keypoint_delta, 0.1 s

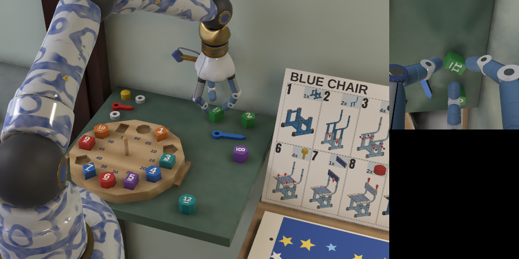R 44 884 1231, 2 100 7, 77 -6 63, 35, tips 0 -25 147, 22 13 147, -22 13 147. Base. Camera 935, 0 62 79, 100 0 0

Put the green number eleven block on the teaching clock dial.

R501506499500500502500499502t500500500i500500500m499500500 B500500500
